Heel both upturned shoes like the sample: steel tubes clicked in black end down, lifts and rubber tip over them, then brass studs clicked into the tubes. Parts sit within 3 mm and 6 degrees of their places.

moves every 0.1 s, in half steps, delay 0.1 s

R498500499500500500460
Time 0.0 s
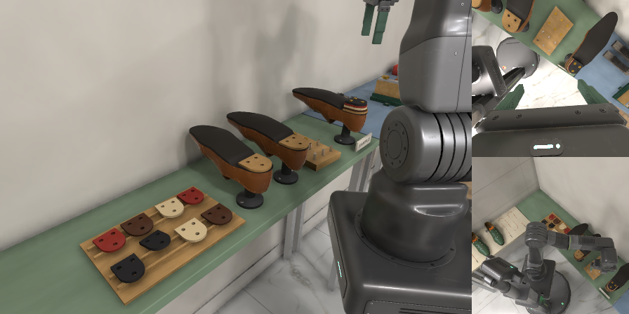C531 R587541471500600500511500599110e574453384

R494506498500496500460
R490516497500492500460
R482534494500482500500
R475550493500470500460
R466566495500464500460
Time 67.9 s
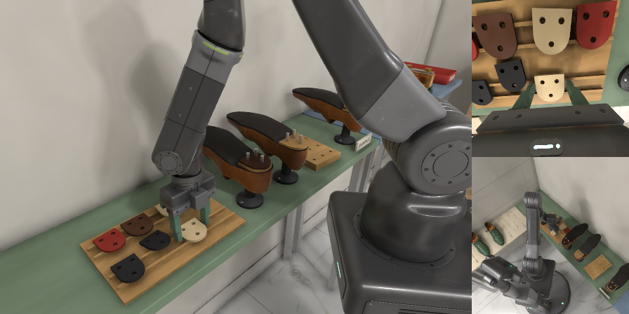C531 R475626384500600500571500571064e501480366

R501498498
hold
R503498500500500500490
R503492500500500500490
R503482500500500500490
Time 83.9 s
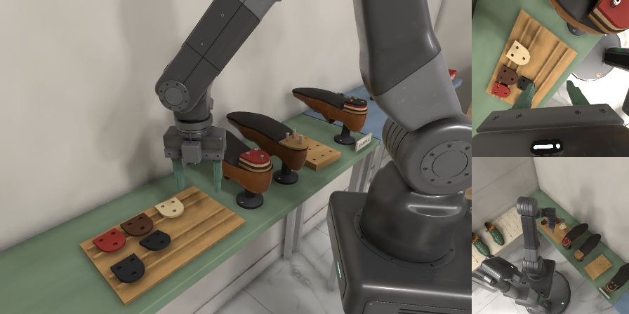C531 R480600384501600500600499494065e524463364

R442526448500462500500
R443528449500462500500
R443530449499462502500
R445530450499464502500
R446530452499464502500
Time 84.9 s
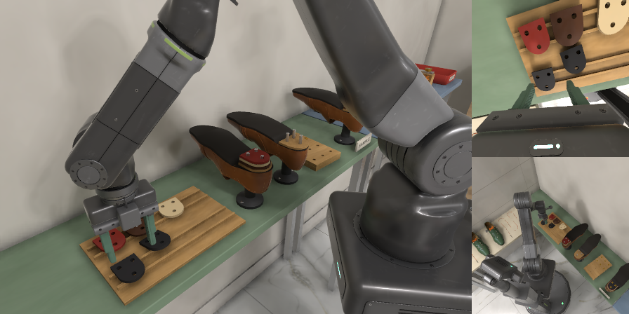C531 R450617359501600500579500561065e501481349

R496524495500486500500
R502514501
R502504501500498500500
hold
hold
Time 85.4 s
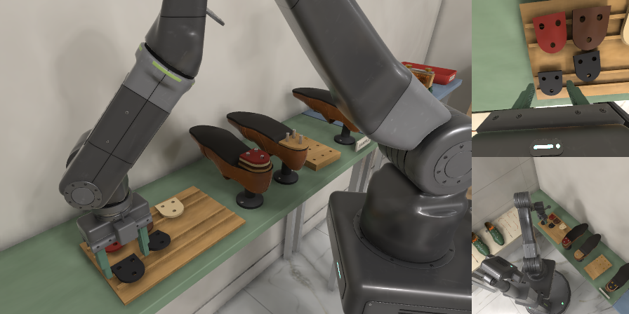C531 R448622357500600500571500571065e497485348

R502498501
hold
R503498502
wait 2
R502498501
hold
R502498501500500500494
hold
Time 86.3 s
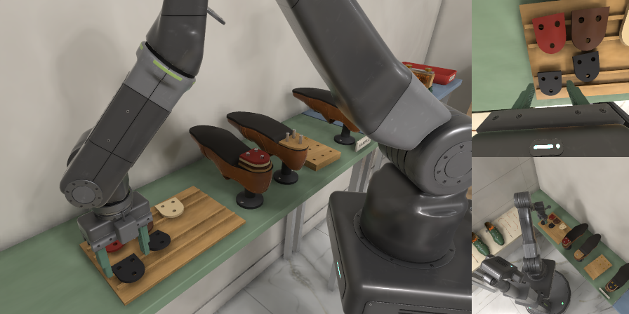C531 R448622357500600500571500571065e497485348

hold
hold
R502500501
R502512501499500502500
R502522501
R502522501
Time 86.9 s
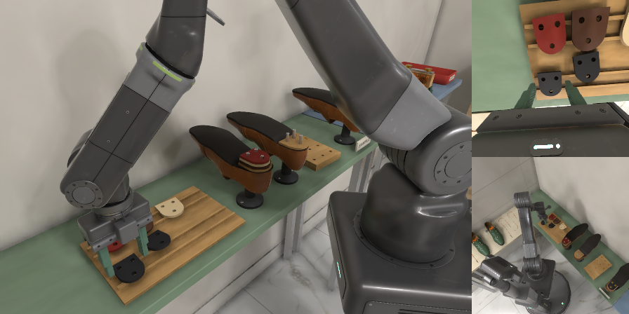C531 R448623357500600500571500571059e496485348

R502514501
R503506500
hold
hold
hold
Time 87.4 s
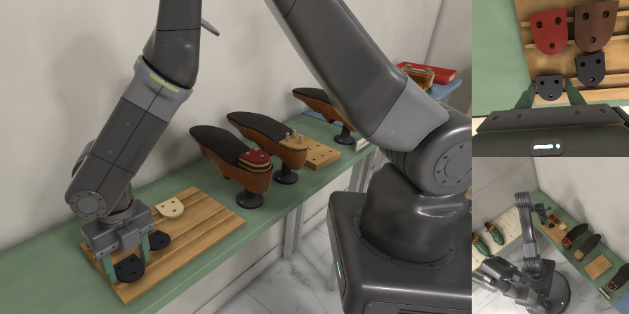C531 R449626357500600500571500571059e494488348

R500500500500500500460
R500500500500500500460
R502498501500500500460
hold
hold
R502500501500500500490
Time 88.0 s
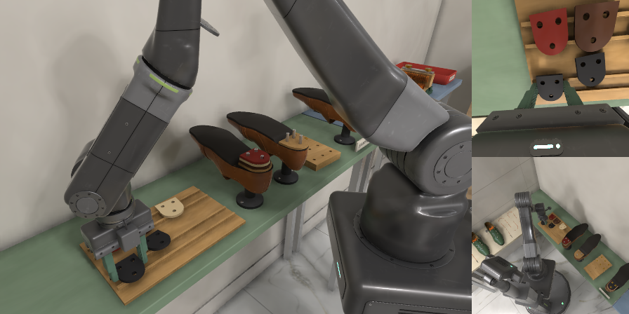C531 R448626357500600500571500571050e494488348

R502492501500500500490
R502480501500500500490
R508464506
R521454516
R539446532
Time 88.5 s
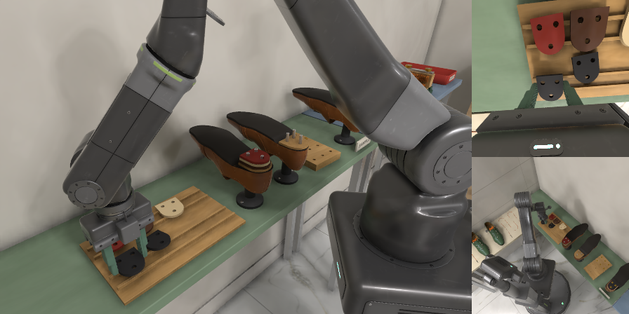C531 R449621358500600500571500571050e497485348

R555444547
R565446557
R569448561
R573452563
R576454565
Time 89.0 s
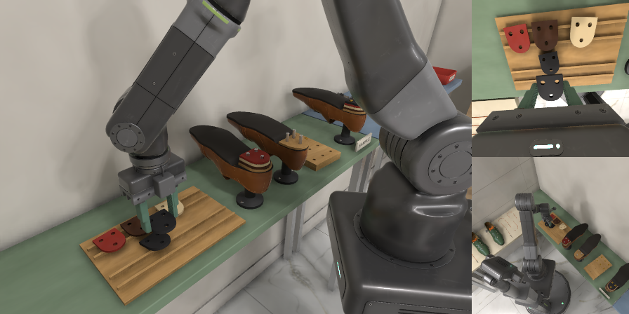C531 R465607372500600500571501571050e511471357

R576458565
R576460565
R576462565
R577462567
R579466568
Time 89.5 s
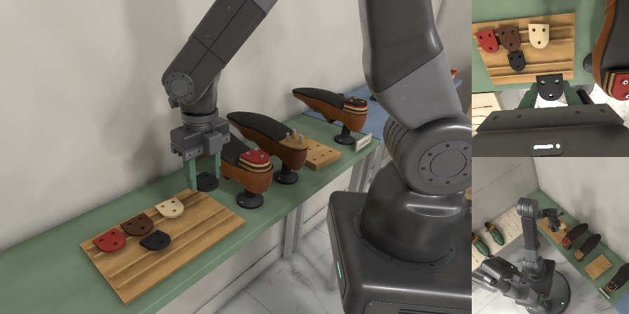C531 R485596391499600499571501571050e529461366

R578468569
R575472567
R571478562
R564486554
R553496546
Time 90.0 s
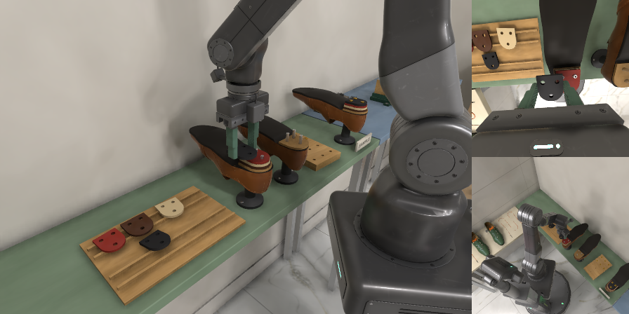C531 R505589408499600499571501571050e545455372

R536508532
R515518517
R505516504
R501508498
hold
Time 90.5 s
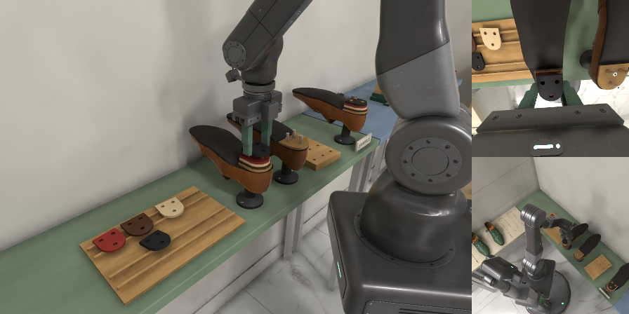C531 R512592414500600500571500571050e546456376

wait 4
R500500497
hold
R500498497
hold
hold
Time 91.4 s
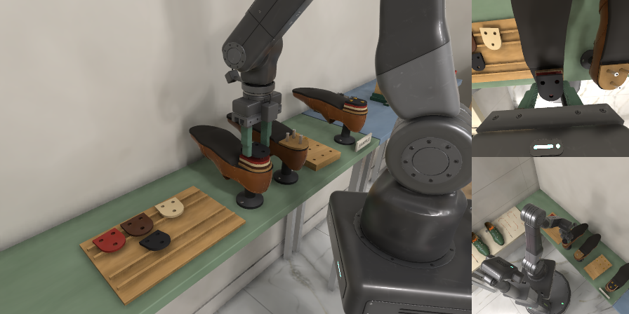C531 R511592414500600500571500571050e545456376

R501500498
R500504500
R498508499
R500506497
R504504495
R502502497499502502500
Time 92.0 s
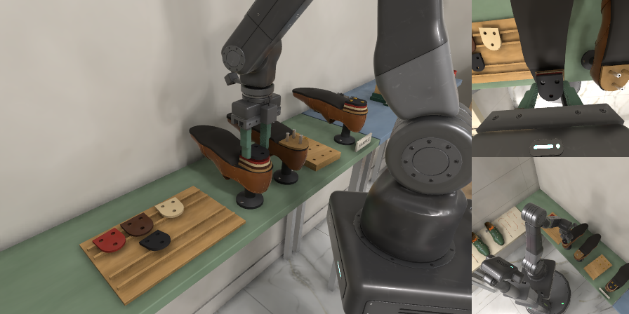C531 R511593414500600500571500571050e544456377

R497500500
R499500502500500500500
R502500504
R506500499
R504500495
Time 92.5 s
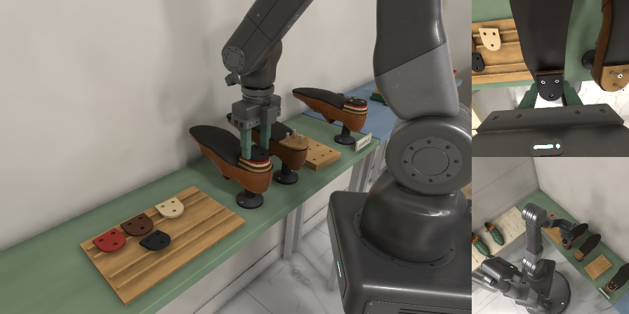C531 R511594414499600500571501570050e544457377

R501502496
R498504499
hold
hold
hold
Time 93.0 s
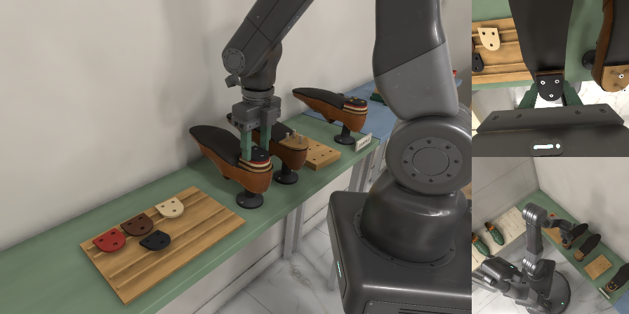C531 R511595414500600500571501570050e543457378

R501500498500500500514
hold
hold
hold
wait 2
R501494498
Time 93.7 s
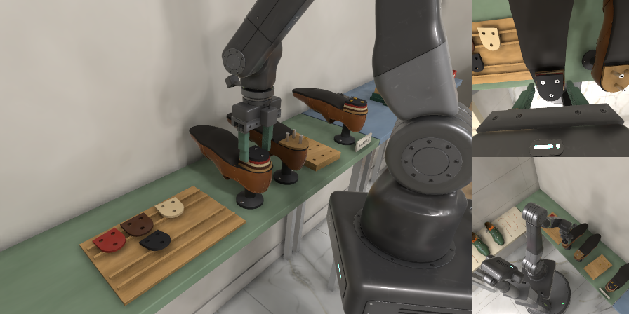C531 R511595414500600500571501570064e543457378

R501480498
R492468497
R472464491
R445472483
R421492475
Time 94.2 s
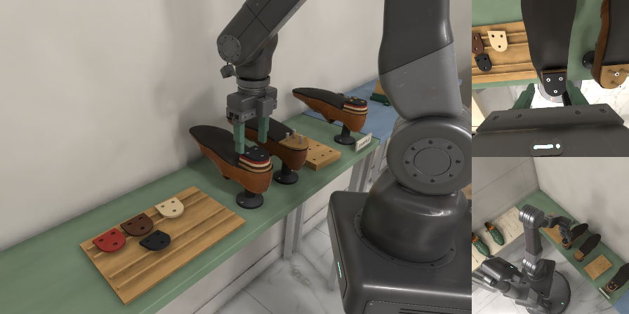C531 R507588413499600500571501570064e547455374

R407512470
R401526468
R401534468
R403538469
R405542470
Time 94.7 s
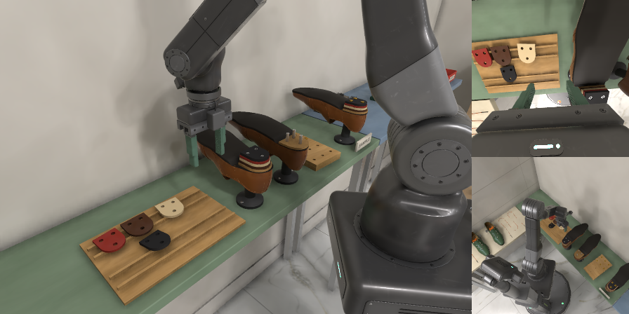C531 R481594404500600500571500570064e531461373

R406544471
R409548471
R411550472
R413552472
R421552475
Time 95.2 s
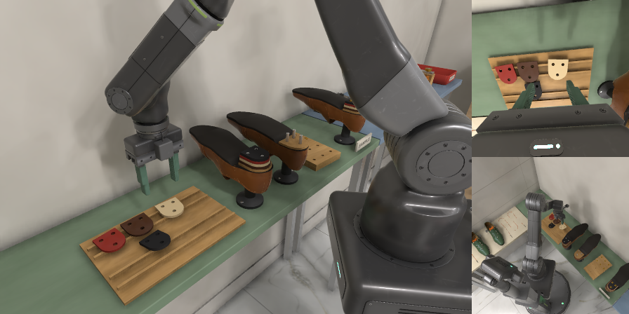C531 R456607396500600500571500570064e509474371

R434550477
R448546483
R466540489
R485532496
R498520499
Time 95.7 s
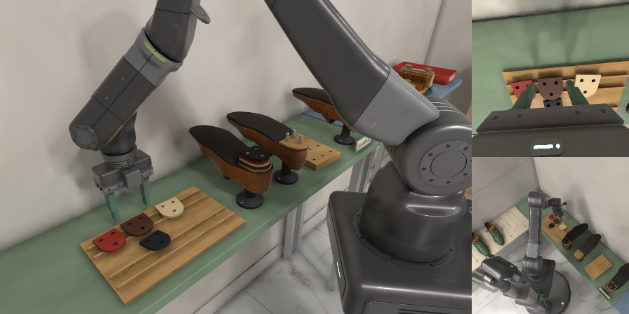C531 R441620392500600500571500570064e494487369

R501508498
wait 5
R503498500
hold
R502498501
hold
hold
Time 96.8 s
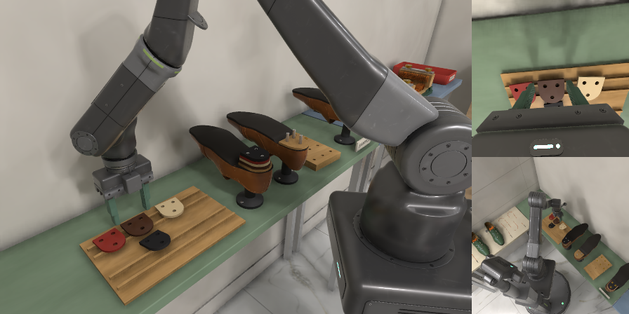C531 R441622392499600500571501570064e493489369

R503510500501498498500
R504522501
R503524500
R502516501
R503510500
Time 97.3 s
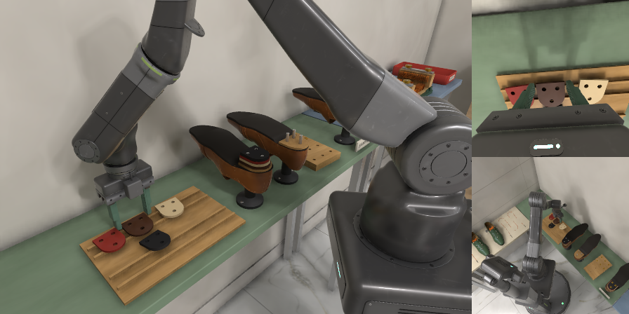C531 R441625392500600500570500571064e491491369

hold
hold
R503510500502500497460
R503510500502500497460
R503510500504500498460
hold
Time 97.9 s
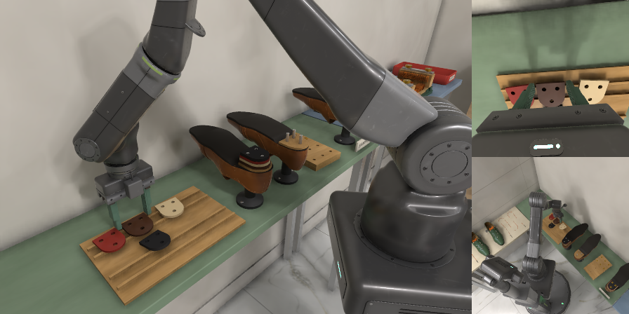C531 R441625392499600499570501571064e491492370

hold
R503510500501502498460
R501510498501502498475
R503510500
R501504498500500500500
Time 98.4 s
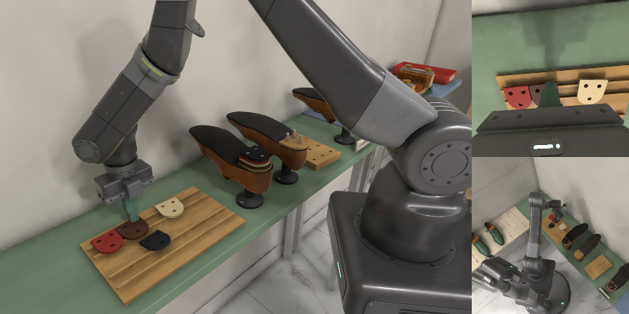C531 R441625392500600501571499571000e491492369

R503490500
R504468501
R510442503
R524424511
R543418523
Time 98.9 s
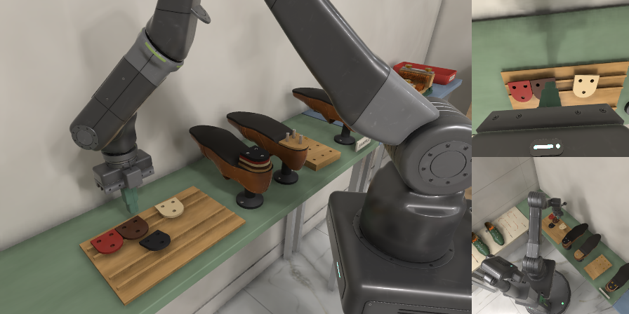C531 R442617392500600500571499571000e494487369

R559420532
R572428537
R581440542
R589450545
R592458548500500500500
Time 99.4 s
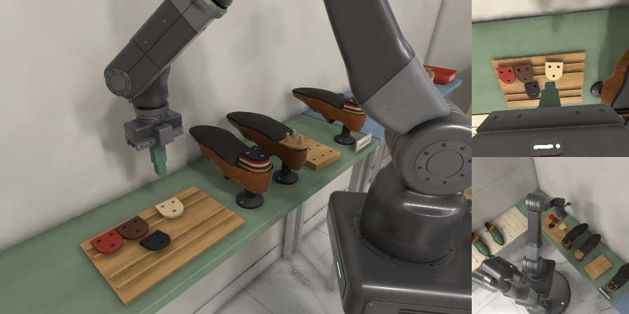C531 R460598402500600500571500571000e513471373

R594462549
R595468550
R595474550
R597478551
R597482551
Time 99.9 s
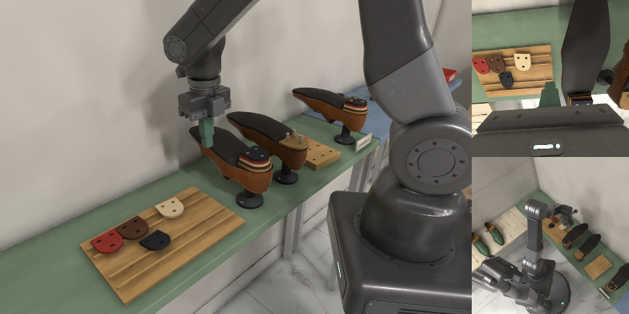C531 R486589416500600500571500571000e532461377

R597486551
R597488551500500500500
R598492552
R598496552
R594500552
